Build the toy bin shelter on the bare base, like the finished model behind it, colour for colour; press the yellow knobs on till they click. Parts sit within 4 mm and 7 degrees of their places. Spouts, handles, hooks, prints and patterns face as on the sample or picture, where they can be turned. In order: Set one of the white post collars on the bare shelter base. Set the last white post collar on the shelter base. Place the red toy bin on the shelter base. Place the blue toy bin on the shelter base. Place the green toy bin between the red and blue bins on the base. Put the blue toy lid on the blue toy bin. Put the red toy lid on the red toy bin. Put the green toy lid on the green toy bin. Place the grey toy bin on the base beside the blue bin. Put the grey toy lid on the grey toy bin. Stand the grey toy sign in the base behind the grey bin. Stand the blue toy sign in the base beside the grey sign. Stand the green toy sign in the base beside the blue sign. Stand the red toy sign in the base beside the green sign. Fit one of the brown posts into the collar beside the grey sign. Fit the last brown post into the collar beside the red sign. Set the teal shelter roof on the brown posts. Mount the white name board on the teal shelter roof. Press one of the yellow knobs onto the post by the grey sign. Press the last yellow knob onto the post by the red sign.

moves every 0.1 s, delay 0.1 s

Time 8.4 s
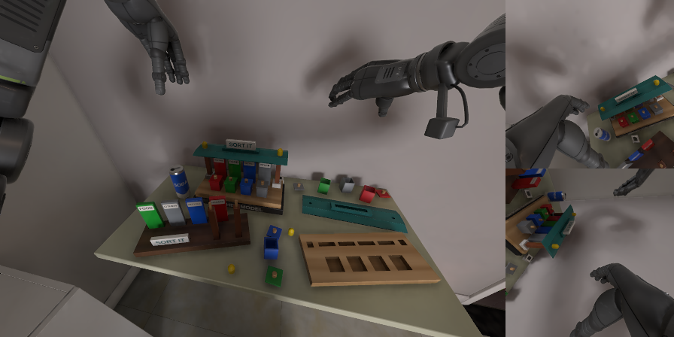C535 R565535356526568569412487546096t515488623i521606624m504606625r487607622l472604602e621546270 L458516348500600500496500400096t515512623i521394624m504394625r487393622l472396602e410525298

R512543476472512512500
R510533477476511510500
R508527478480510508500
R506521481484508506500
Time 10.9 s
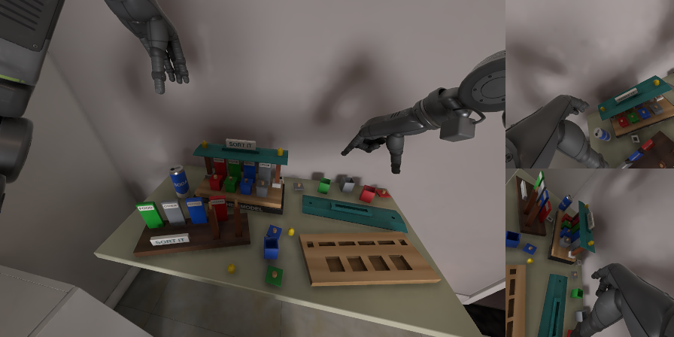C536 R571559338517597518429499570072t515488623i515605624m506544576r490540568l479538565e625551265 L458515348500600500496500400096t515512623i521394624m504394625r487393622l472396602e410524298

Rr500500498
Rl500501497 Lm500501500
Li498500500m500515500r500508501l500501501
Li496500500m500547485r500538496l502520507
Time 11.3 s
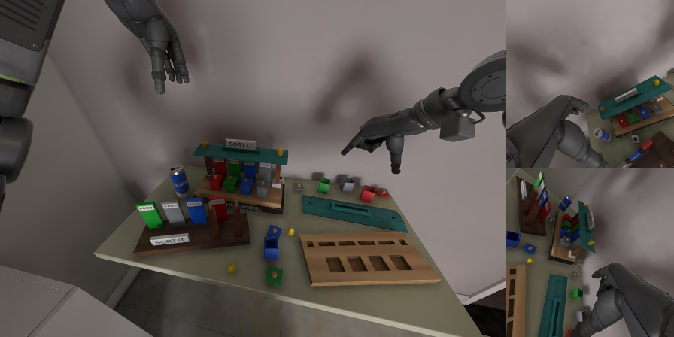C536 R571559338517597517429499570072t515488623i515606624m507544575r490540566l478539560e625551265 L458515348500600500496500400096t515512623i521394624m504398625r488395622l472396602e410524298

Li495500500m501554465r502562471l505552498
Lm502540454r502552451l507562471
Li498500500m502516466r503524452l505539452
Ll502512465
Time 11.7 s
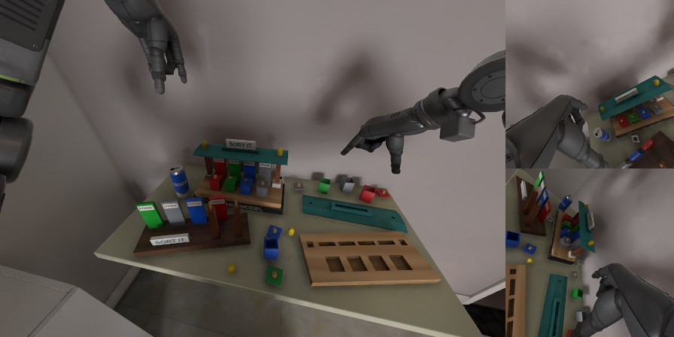C536 R571559338517597518429499570072t515488623i515606624m507544575r490540566l478539560e625551265 L458515348500600500496500400072t515512623i516396624m506455580r490460576l479462577e410524298

Lm501501495l500499484
hold
R497503505500497499500t500505501i500495501 L499505499500503500500t500495501i500505501m500500499r500500499l500499497e493503498
R493512516501493499500t500511502i500490502e494508511 L500517500501509501500t500489502i500511502e483507495
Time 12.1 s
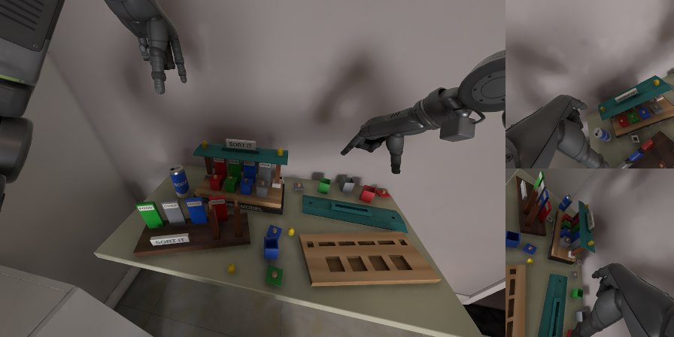C535 R571559339517597518428500570070t515489623i515604624m507544575r490540566l478539560e625551265 L458516348500600500495500400070t515511623i515396624m507456575r490460566l478461561e409525298

R489521527502489499500t500512501i500488501 L500529501501515501500t500488501i500512501e474513492
R486528535503485498500t500512500i500487500 L500537502501518501500t500488500i500513500e474521494
R485530540505483498500t500510500i500489500 L501538501501520501500t500490500i500511500e477528497
R485532541505483498500t500511500i500488500 L501538501502520501500t500489500i500512500e481530499
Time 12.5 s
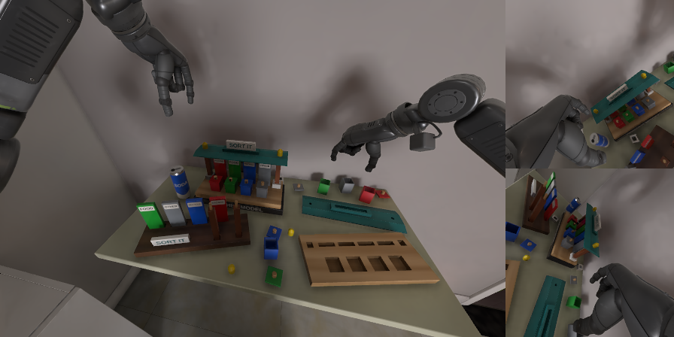C535 R567568351515596523418500557048t515503625i515589625m507544575r490540566l478539560e622556271 L458528349498600502475501403048t515497625i515411625m506456574r490460566l478461560e402529296

R486531540505483498500t500503500i500499500 L502537500502520501500t500497500i500501500
R486531539504483498500t500511499i500490499m500500498r500500498l501500499 L501538500502519501500t500489499i500510499m500500499r500500499l501500498
R485531540505483498500t499500500i500498500m500500499r500500499 L501537500501519501500t499500500i500502500m500501500r499500500l501500500
R485531540505483498500t500503500i500496500 L501537501501520501500t500497500i500504500r500500501
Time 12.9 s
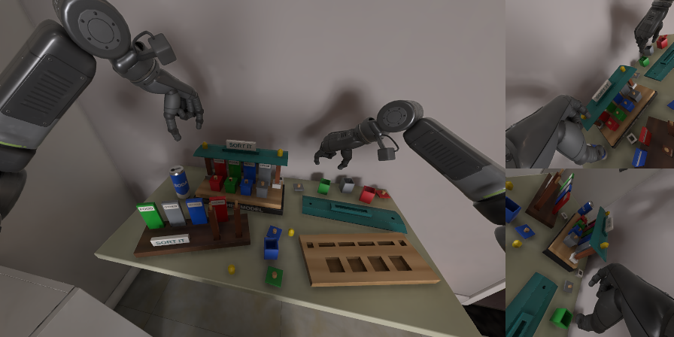C535 R561583370510594532406499533032t515514624i515578625m507544574r490540565l479539559e611563284 L459546350497600505447503415032t515486624i515422625m506456574r490460565l479461559e393544295

R485531539505483498500t500506500i500493500 L502538501502520501500t500494500i500507500r500500501l500501500
R484532538504483498500t502522497i502479496m500500498r500501498l500500498 L502539501502520500500t502479497i502521496m500500497r500500497l500500498
R484530532504486499500t500502500i500501500m500500501r500500501l500500501 L502538501502519501500t500498500i500499500m500499500r500500499l500500499
R484525523503491499500l500500501 L501537501501519501500i499491501r500500501l500500501
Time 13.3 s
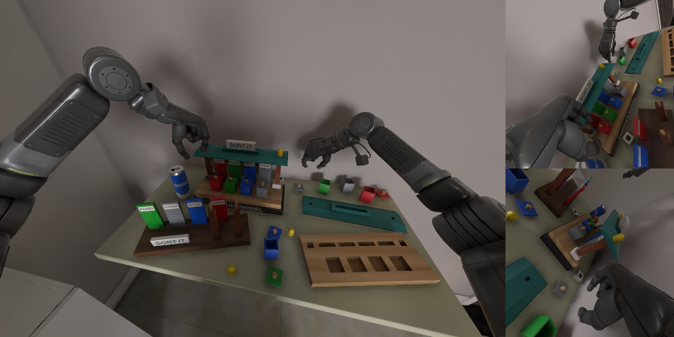C535 R555596386504592538401500511014t516526623i516566624m507544573r490540565l479539558e596567295 L460562351498600508425504433014t516475623i516434624m506457573r490460564l479461558e390556293

R484522516t499490501 L502537501501519501500l500500501
R482520511 L502537501501519501500t500504500r500500501
R480521509 L503538501502520501500
R480520508 L502538501502520501500
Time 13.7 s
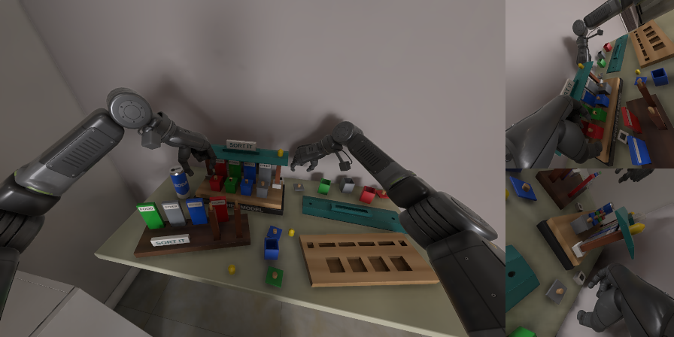C535 R548606392504592540400501508029t515516624i515577625m507544575r490540566l479539560e587570300 L461577352498599511410503456029t515484624i515423626m506456574r490460566l478461559e389565292

R479518507 L502538501502520501500
R479515505 L502538501502519502500
R478511504 L503538501502520501500
R478508504 L502537501502520501500
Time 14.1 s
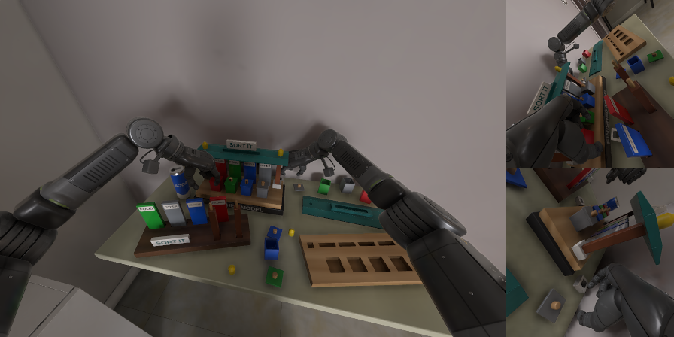C535 R540612394504592540400501508029t515516624i515577625m507544575r490540566l479539560e581572301 L462591353500599513402502479029t515484624i515422626m506456574r490460566l478461559e390571291

R479505504 L502537501502520501500
R481504503e483496505 L502537501502519502500
R486502501e488496504 L503535501502517502500
L502531501501513501500
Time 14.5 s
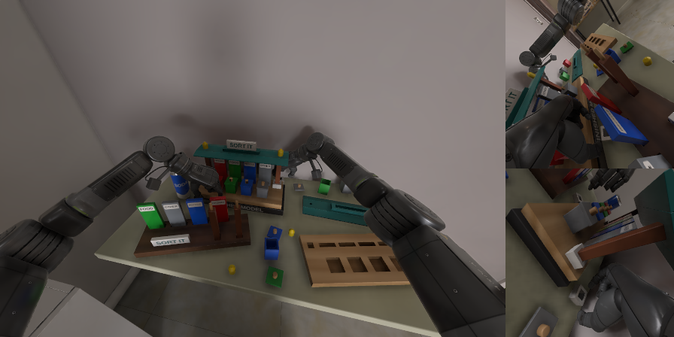C535 R531615396504592540400501508029t515516624i515577625m507544575r490540566l479539560e573572304 L463609354502599515400501509029t515484624i515422626m506456574r490460566l478461559e394580292

L502522500501509500500
L501510499
hold
hold
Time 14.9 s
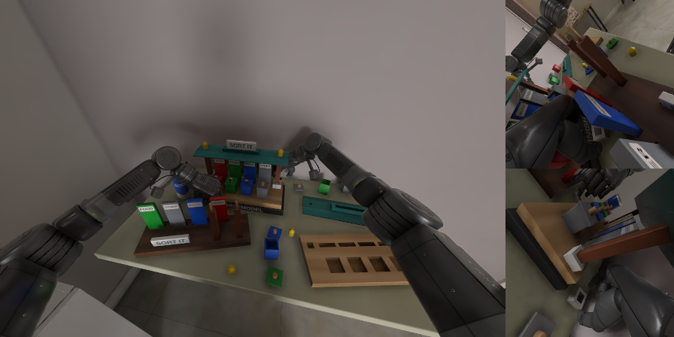C535 R531615396504592540400501508029t515516624i515577625m507544575r490540566l479539560e573572304 L463615354503599516401501517029t515484624i515422626m506456574r490460566l478461559e395582292

hold
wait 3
R501499498 L501497499
hold
R502499499
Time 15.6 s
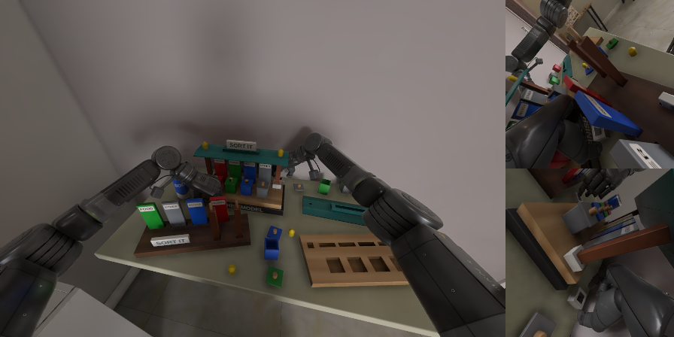C535 R531615396504592540400501508029t515516624i515577625m507544575r490540566l479539560e573572304 L463614354503599516401501516029t515484624i515422626m506456574r490460566l478461559e395582293

hold
hold
R498500499
R496502499501499501500
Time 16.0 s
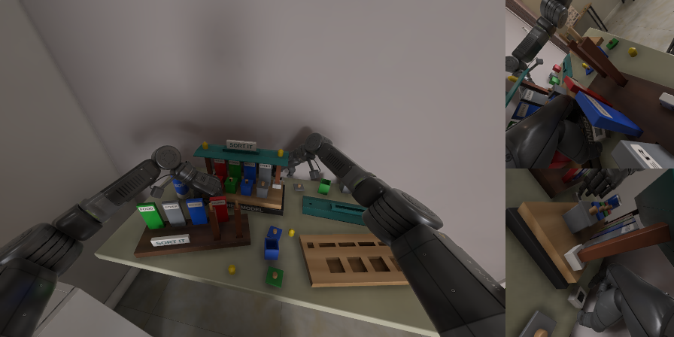C535 R531615396504592540400501508029t515516624i515577625m507544575r490540566l479539560e573572304 L463614354503599516401501516029t515484624i515422626m506456574r490460566l478461559e395582293

R497506499
R499510498
R500511499
R501510499
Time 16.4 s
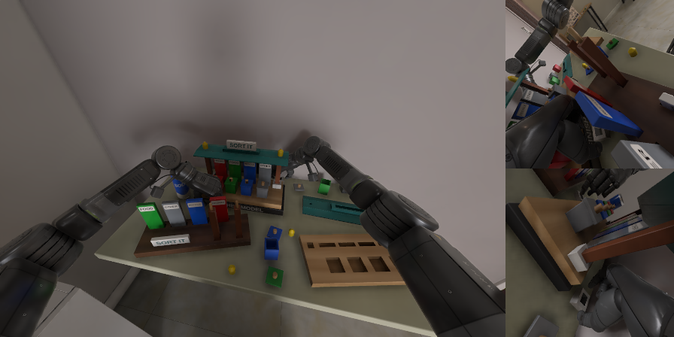C535 R530619397503591541400500507029t515516624i515577625m507544575r490540566l479539560e572574304 L463614354503599516401501516029t515484624i515422626m506456574r490460566l478461559e395582293

hold
R501501498
hold
hold
L500499499
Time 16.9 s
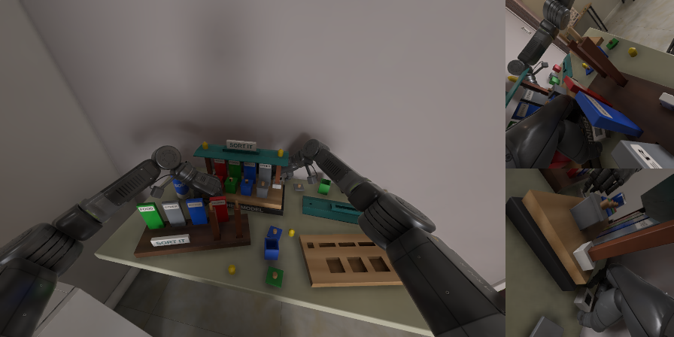C535 R530621397503591541400500507029t515516624i515577625m507544575r490540566l479539560e571575304 L463614354503599516401501516029t515484624i515422626m506456574r490460566l478461559e395582293

Rt500507500i500495500
R501500499t500513500i500489500
Rt500513500i500488500
Rt500502500i500498500m500500499
Rt501505498i501495498m500500498r500500498l500500498
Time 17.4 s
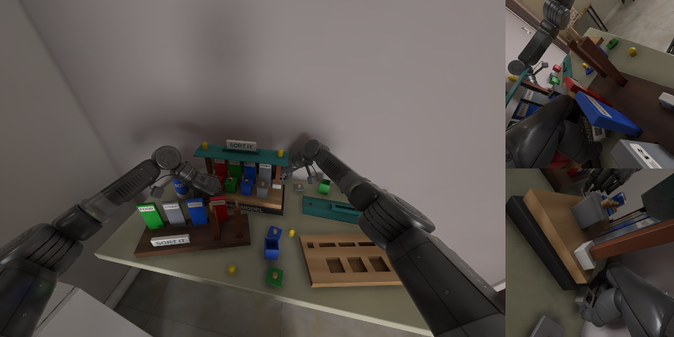C535 R530621397503591541400500507017t515525625i515570626m507544574r490540566l479539560e571575304 L463614354503599516401501516029t515484624i515422626m506456574r490460566l478461559e395582293

Rt501510497i501491497m500500497r500500497
R502494498i501490497m500500497r500500497l501500497
R506485497t501510498i501490498m500500497r500500497
R515478495m500500497r500500497l501501498
R528478491m500500497r500500497l500500498
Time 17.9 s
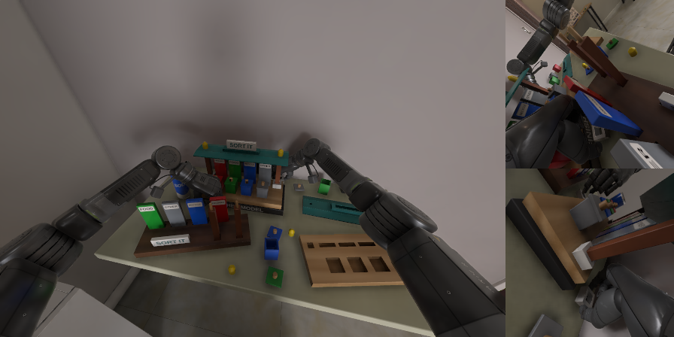C535 R532618396503591541400500507016t515526624i515569625m507544570r490540562l479540556e574573303 L463614354503599516401501516029t515484624i515422626m506456574r490460566l478461559e395582292

R537479486500503500500m500500497r500500497l500500498
R540479480500506500500
R539478474499510500500m500500497r500501497l500501498e551497477
R538477468499513500500e554494471
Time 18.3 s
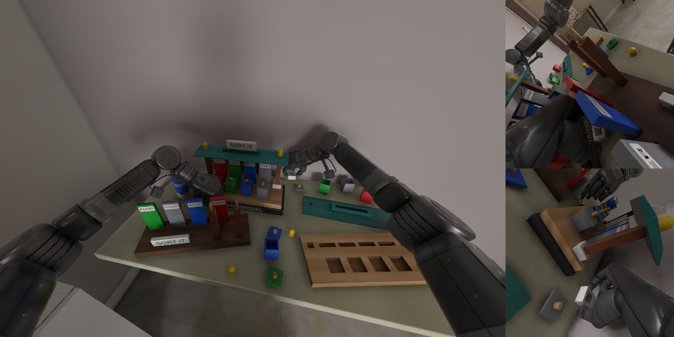C535 R544611392505591541401500511016t515526624i515569625m507544567r490540559l479540554e587573299 L463614354503599516401501516029t515484624i515422626m506456574r490460566l478461559e395582292

R536479465500515500500m500500497l500501498
R532485466500516500500
R528492468499517500500m500501498r499501499l500501498
R525496470499519501500
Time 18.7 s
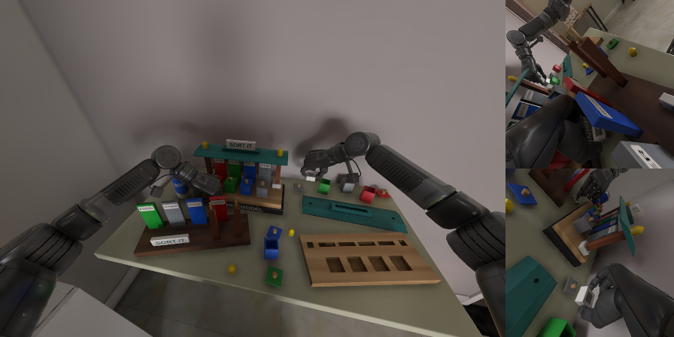C535 R558603379513591539405500531016t515526624i515569625m507544564r491541557l478541552e607571286 L463614354503599516401501516029t515484624i515422626m506456574r490460566l478461559e395582293

R524499470500520501500
R524501470500520500500r500502499
R524503470500519500500
R524502470500519500500
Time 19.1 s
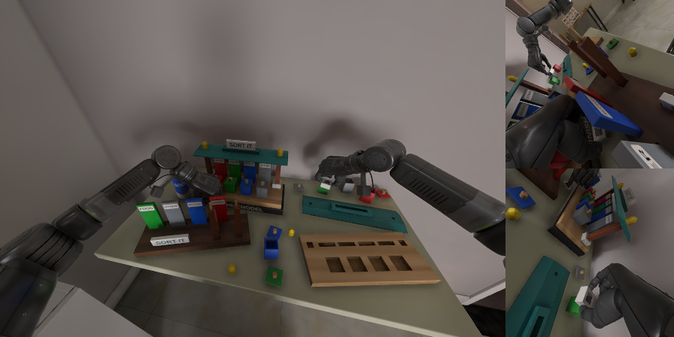C535 R569602366522591534417500555016t515526624i515569625m507545563r490542556l478542551e619570273 L463614354503599516401501516029t515484624i515422626m506456574r490460566l478461559e395582293

R524503470499520500500
R524502470499520500500
R524502470500520500500
R525502470500520500500
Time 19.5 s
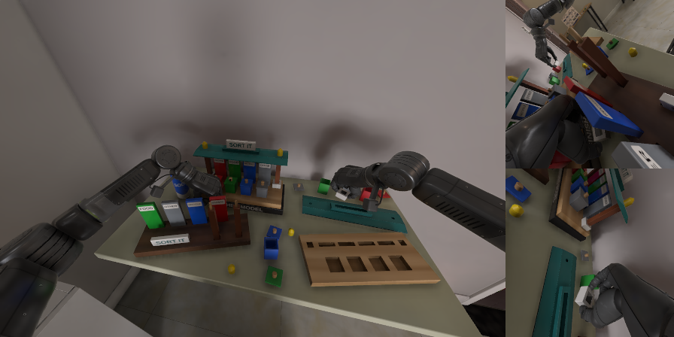C535 R580604353532591526437500578016t515526624i515569625m507545563r490543556l478542550e627569259 L463614354503599516401501516029t515484624i515422626m506456574r490460566l478461559e395582293

R525503470500520500500
R525503470499520500500
R524503470499520500500
R524502471500520500500
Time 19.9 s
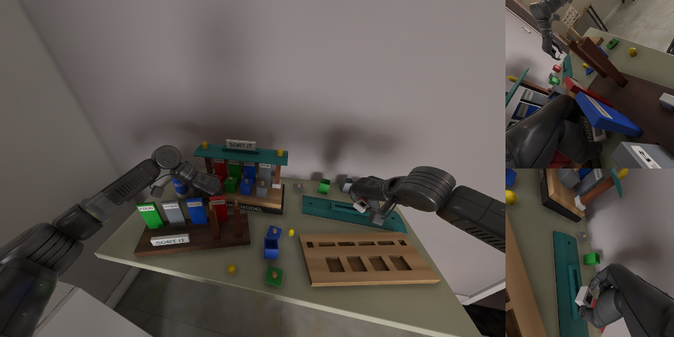C535 R591606341537591516461500592016t515526624i515569625m507545563r490543556l478542550e632567248 L463614354503599516401501516029t515484624i515422626m506456574r490460566l478461559e395582293

R524504471500519500500
R525505472500517500500
R524509473499515500500
R524512475499512499500
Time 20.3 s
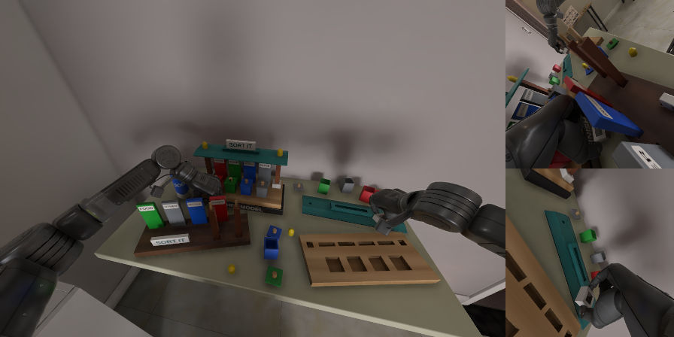C535 R601608329540592507485499599016t515526624i515569625m507545563r490543556l478542550e634563238 L463614354503599516401501516029t515484624i515422626m506456574r490460566l478461559e395582293

R522513478499509499500
R519512481500507500500
R513508486500505500500
R506504493
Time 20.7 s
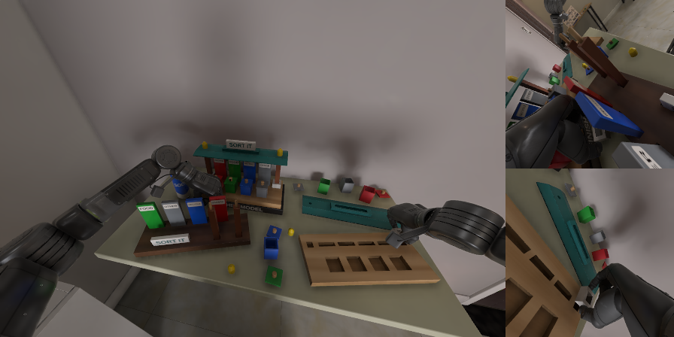C535 R609613320540591501498500600016t515526624i515569625m507545563r490543556l478542550e635560230 L463614354503599516401500516029t515484624i515422626m506456574r490460566l478461559e395582293

hold
hold
hold
R499498499
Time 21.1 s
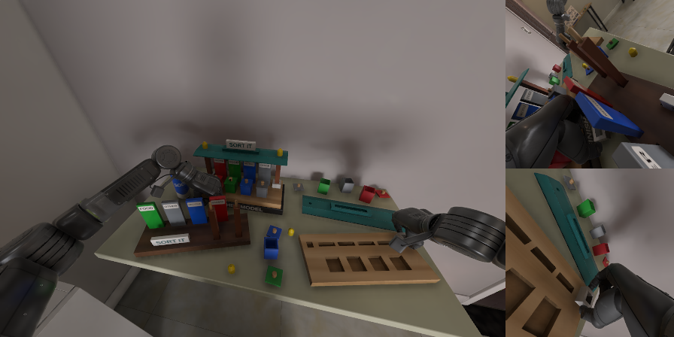C535 R610614319541591500499500600016t515526624i515569625m507545563r490543556l478542550e635560230 L463614354503599516401500516029t515484624i515422626m506456574r490460566l478461559e395582293

hold
R498498499
hold
hold
hold
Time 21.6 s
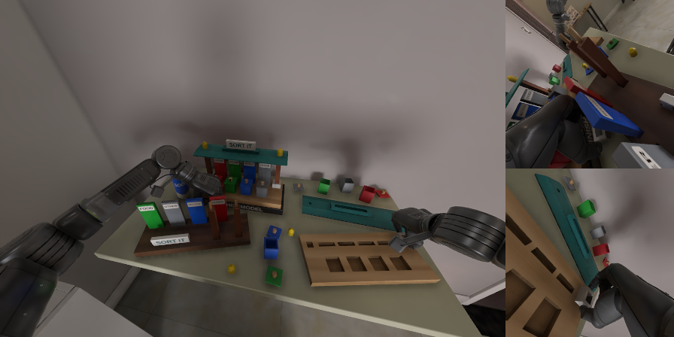C535 R610614319541591500499500600016t515526624i515569625m507545563r490543556l478542550e635560230 L463614354503599516401500516029t515484624i515422626m506456574r490460566l478461559e395582293

hold
R499500499500499501500
R499501498500498502500
R500503498
R500503498t500511498
R500502499
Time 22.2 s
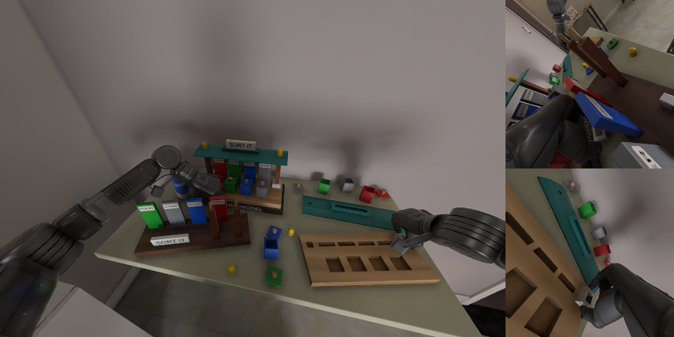C535 R610615319539592501497500600016t515526624i515569625m507545563r490543556l478542550e635560229 L463614354503599516401500516029t515484624i515422626m506456574r490460566l478461559e395582293

hold
hold
R499499499
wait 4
R499500500
hold
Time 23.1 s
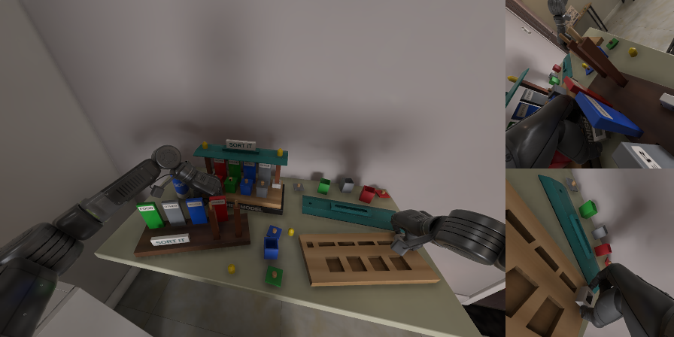C535 R610616319539592501497500600016t514526624i515569625m507545563r490543556l478542550e635560229 L463614354503599516401500516029t515484624i515422626m506456574r490460566l478461559e395582293

hold
hold
R499499499t501505499i501495499 L500507499499500501500t500494500i500505500
R499498499t501500500i500499500 L500514500
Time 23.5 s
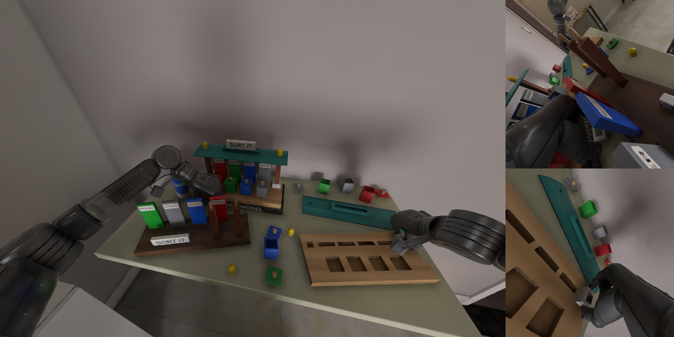C535 R610616319539592501497500600016t514526624i515569625m507545563r490543556l478542550e635560229 L463614354503599516401500516029t515484624i515423626m506456574r490460566l478461559e395582293

Rt500499500i500501500 L500517500t500495500i500505500
Rt500498500i500501500 L499513500t500496500i500506500
Rt500498500i500502500 L499507499t500497500
R500497499t500497500i500503500 Lt500497500i500506500
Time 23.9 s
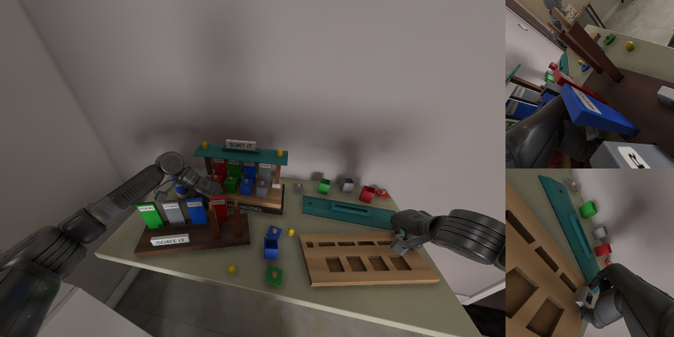C535 R610616319539592501497500600019t514524624i515571625m507545563r490543556l478542550e635560229 L463620354502599515401500516019t515477624i515430626m506456574r490460566l478461559e396585293

R500487499t500492500i500507500m500499504r500498504l500499503 Lt500499500i500503500
R500475499t501493500i500505500m500499506 L499498499t500495499i501506498m500500499r500500498l501500499
R499471500m500500506r500498507l501498506 L499488499t501490498i502510497m500500497r500500497l501500497
R498474500m499500506l500499503 L499475500t501488497i501511497r500500497e498487504
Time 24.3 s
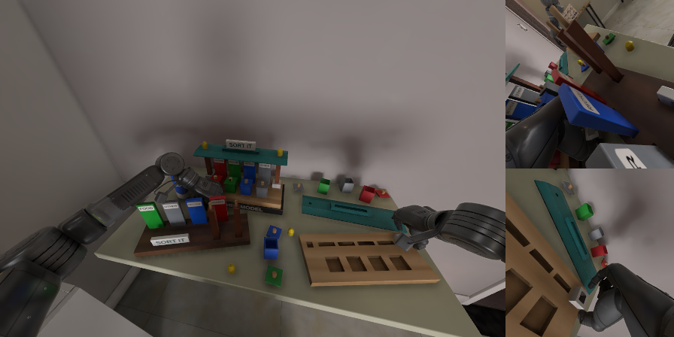C535 R610608319539592501497500600029t515517624i515577625m507544568r490541560l478540554e635559228 L463619354502599515401500516017t515476624i516432625m506456573r490460565l479461558e396584293

R498484500m499500505r500500504 L499465500m500500497r500500497l501500497e498482505
R499493499m500499504r500500502l500500502 L501463500500499500500m500500497r500500497
Rr500500502 L511466503500498500500m500500497r500500497l500500498
Rm500500501 L523473506500497500500m500500497r500500497l500500498
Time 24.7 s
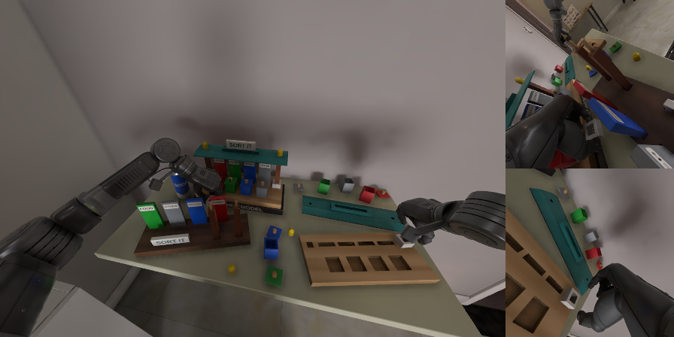C535 R610604319539592501497500600029t515516624i515577625m506543574r490541565l478540557e635559229 L465606355502599515401500515016t516476624i515432625m507456569r490460561l479461555e396578296

Rr500500501l501500502 L537483503500495500500
L548491495500493500500m500500497r500499497l500499498
L552497486500493500500
Rl500499501 L552498480501493500500i502511498m500500497l500499498
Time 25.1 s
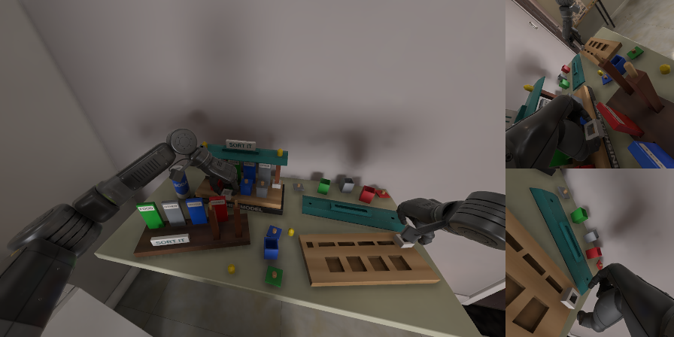C535 R610605319539592501497500600029t515516624i515577625m506544574r490541566l479540559e635559229 L482601354500599515400499507016t516475624i515432625m507456566r490459558l479460553e405576301

L549500475501492499500e517500508
L549501473500492499500t500490498m500499498r499499499l500499499
L547503472500492499500
L547505471500493500500
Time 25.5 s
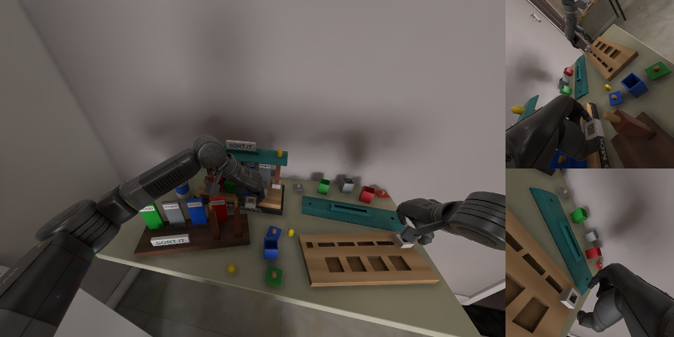C535 R610605319539592501497500600029t515516624i515577625m506544574r490541566l479539560e635559229 L502602344499599515400499496017t515475624i515432626m507455563r490459557l478459551e413577305

L546506470500493500500r500498499
L546507469500493500500
L545509469500492499500
L545510469500492499500
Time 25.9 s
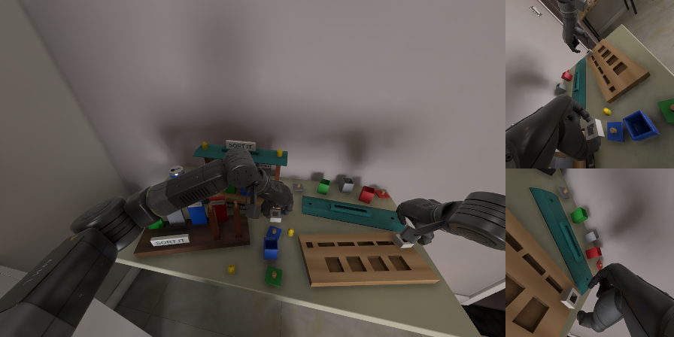C535 R610605319539592501497500600029t515516624i515577625m506544574r490541566l479539560e635559229 L519605333497599515401499487017t515476624i515432626m507455563r490457556l478459551e422578307

L545512469500493500500
L542513471501493500500
L534515477501494499500
L524515484500496499500e523506499
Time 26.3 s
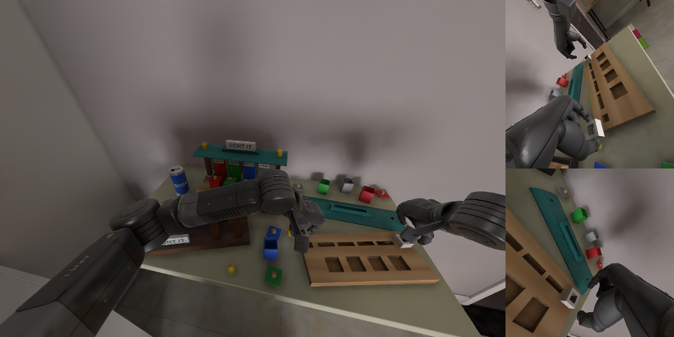C535 R609605319539592501497500600029t515516624i515577625m506544574r490541566l479539560e634559229 L538611320496599515403500476017t515476624i515432626m507455563r490457556l478459551e440582309

L511510492
L503503497
hold
L499499499
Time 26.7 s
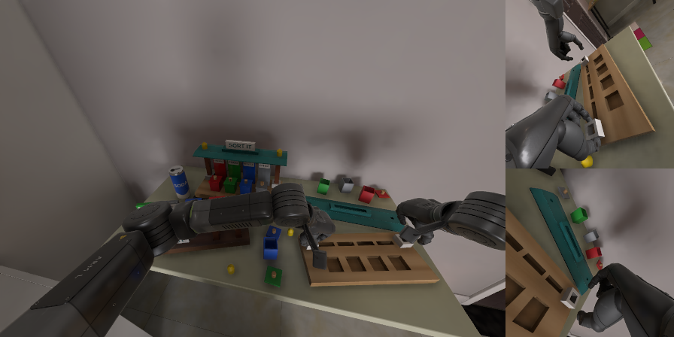C535 R609605319539592501497500600029t515516624i515577625m506544574r490541566l479539560e635559229 L541614318496599515403500475017t515476624i515432626m507455563r490457556l478459551e442583309

hold
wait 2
L498500500
L497500500
hold
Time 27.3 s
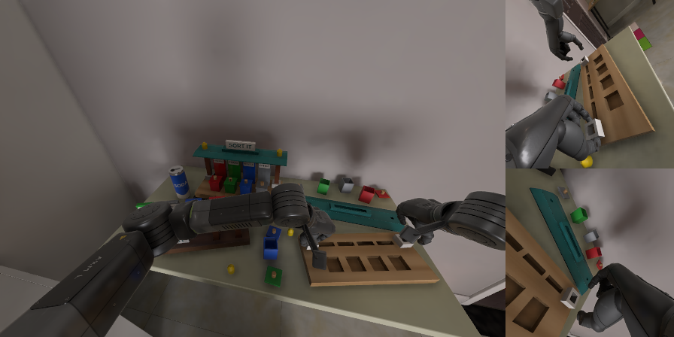C535 R609605319539592501497500600029t515516624i515577625m506544574r490541566l479539560e635559229 L541614318496599515403500475017t515476624i515432626m507455563r490457556l478459551e442583309

hold
hold
hold
L500499499501504500500
L500500499502507500500
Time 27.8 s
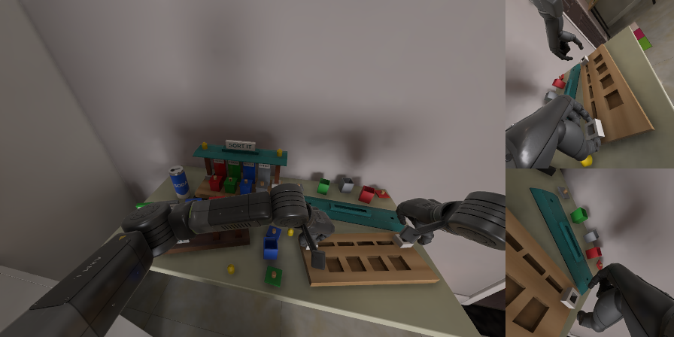C535 R609605319539592501497500600029t515516624i515577625m506544574r490541566l479539560e635559229 L541614318496599515403500477017t515476624i515432626m507455563r490457556l478459551e442583309

L499502499
L499503499
L499502499500501499500
hold
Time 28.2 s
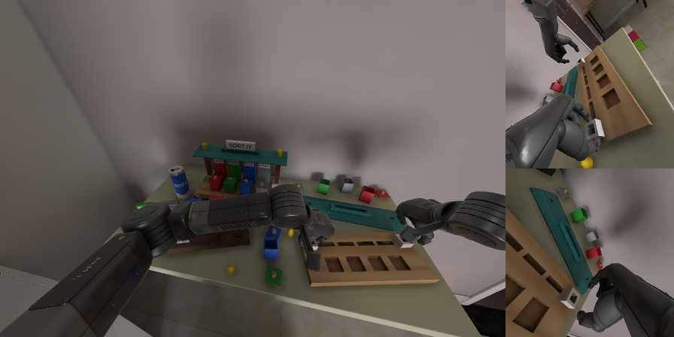C535 R609605319539592501497500600029t515516624i515577625m506544574r490541566l479539560e635559229 L541615318497599517402500481017t515476624i515432626m507455563r490457556l478459551e441584308

L499500499500500500500
hold
hold
R499486500 L499499500t500495499i500506499
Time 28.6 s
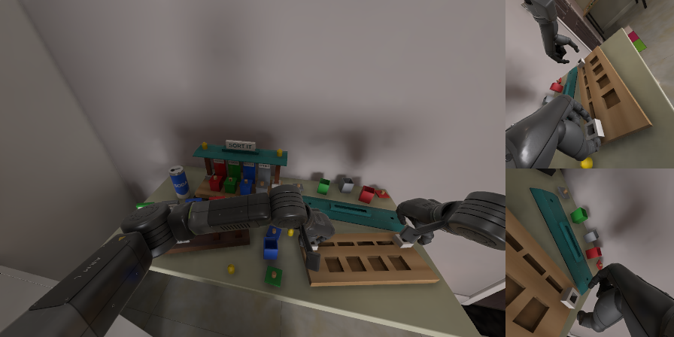C535 R609605319539592501497500600029t515516624i515577625m506544574r490541566l479539560e635559229 L541616318497599517402500481017t515476624i515432626m507455563r490457556l478459551e441584308

R499474500 Lt501500500i501500500
R499469500 L499498500t500501500i500499500
R499475499 Lt500501500i500498500
R499485499 Lt500502500i500498500
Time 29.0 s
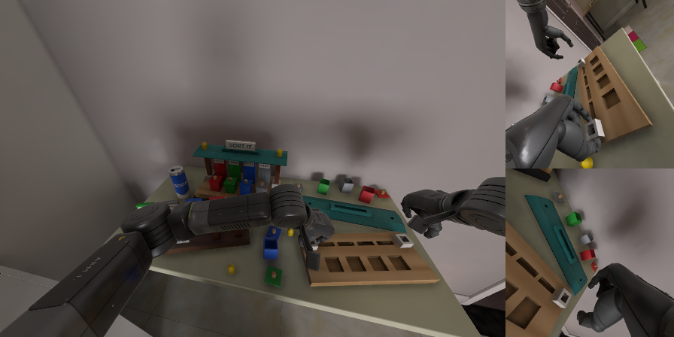C535 R609595319539592501497500600029t515516624i515577625m506544574r490541566l479539560e635558230 L541615319497599517402500481020t515477624i515430626m507455563r490457556l478459551e441584308

L499497499t500503500i500498500
R499498500499500500500 L499487499t500507500i500493500m500501504r500501504l500500502
L499474499t500505500m500500506l500501503
L500459499m500500506r500502507l501502506
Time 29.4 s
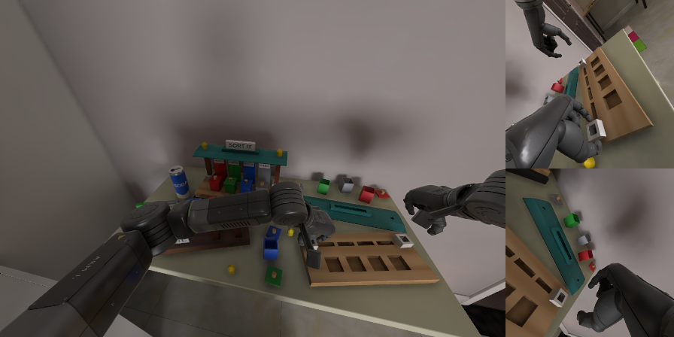C535 R609594320539592500497501600029t515516624i515577625m506544574r490541566l479539560e635558230 L541612318497599517402500481027t515482624i515425626m507456565r490458558l478459552e441583309

L499452499m500500506r500500504
L499457499m500501505r500499503l500500503
L499471499r500500502l500500502
L499485499l500500502
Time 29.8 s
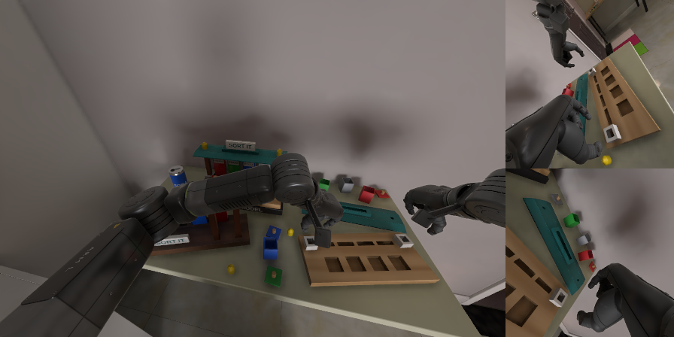C535 R609594320539592500497501600029t515516624i515577625m506544574r490541566l479539560e635558231 L541596318497599517402500481029t515484624i515423626m507456573r490458563l478460558e444574311

L499494500
Lm500500501r500501501
hold
Lr500501501
B499497500
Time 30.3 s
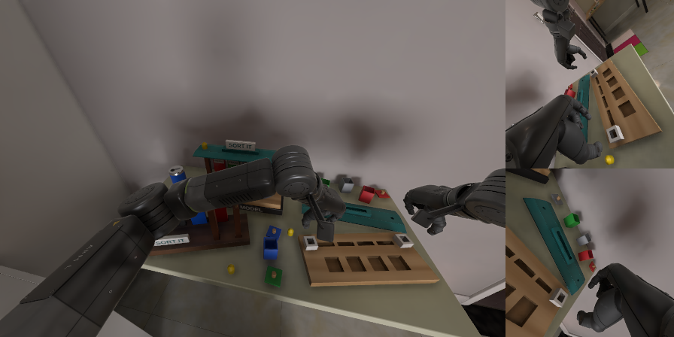C535 R609594320539592500497501600029t515516624i515577625m506544574r490541566l479539560e635558231 L541594318497599517402500481029t515484624i515423626m507456574r490460565l478461559e444572311

B497490500
B493478500
L502499498 B489467500
B486458501
